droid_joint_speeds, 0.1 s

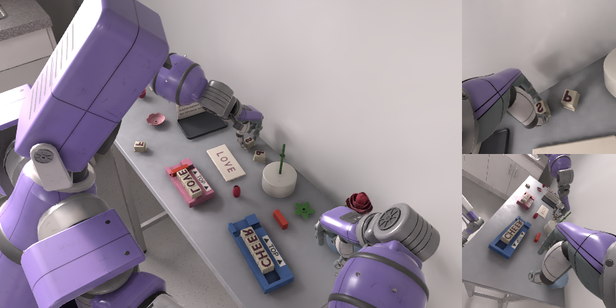R joints 116 74 -74 95 122 -83 -59, 459 -306 1012, -1 0 -100, 16 99 0, 24, tips 15 20 124, 15 75 125, 6 43 74, -10 40 66. L joints 121 39 -101 102 52 -69 78, 596 122 903, 0 0 -100, -100 -8 0, 14, tips 15 -26 124, 15 -66 126, 7 -44 74, -10 -40 66. Torso joints 385. Base. Camera 48 -531 1718, 42 56 -72, 81 -59 1

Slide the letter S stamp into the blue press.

[0.00, 0.00, 0.00, 0.00, 0.00, 0.00, 0.00, 0.75, 0.000, 0.000, 0.000, 0.000, 0.000, 0.000, 0.000, 0.000, 0.000, 0.000, 0.000, 0.000, 0.08, 0.02, 0.05, 0.03, 0.09, -0.07, -0.06, 1.00, -0.001, -0.021, -0.002, 0.000, 0.023, -0.002, 0.000, 0.000, 0.000, 0.000, 0.000, 0.000, 0.000, 0.000, 0.000, 0.00]
